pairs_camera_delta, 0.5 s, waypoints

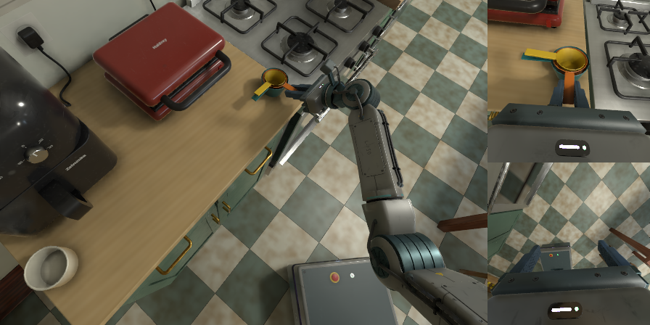R 736 -251 649, -7 36 93, 99 -6 9, 110. L 144 -213 729, -64 -28 71, 65 -69 31, 17. Camera 636, 7 -36 -93

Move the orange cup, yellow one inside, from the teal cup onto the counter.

R: position x=+0 y=+0 z=+0 rotation rx=+0.1 ry=+0.0 rz=+0.0 | L: position x=+2 y=-10 z=-26 rotation rx=+0.0 ry=+0.0 rz=+0.0 grip=-17
